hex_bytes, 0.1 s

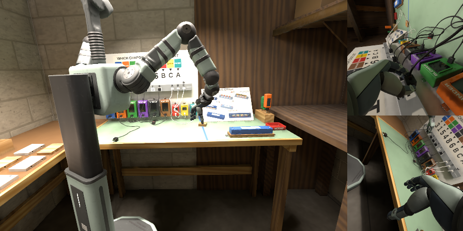R 113 271 910, 0 100 0, -53 0 85, 76, tips 13 -5 104, 18 83 105, 3 84 105, -10 84 102. L -429 157 1490, 4 74 67, -100 0 6, 20, tips 12 -20 105, 21 -53 106, 6 -54 106, -9 -37 47. Base. Camera 447, -1 25 97, 100 5 0

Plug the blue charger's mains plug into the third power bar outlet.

8008008008008008000E38008008008008008008008008008008008007CF80E81B7F77E77E2ECF800800800800800800800800800800800800800800800
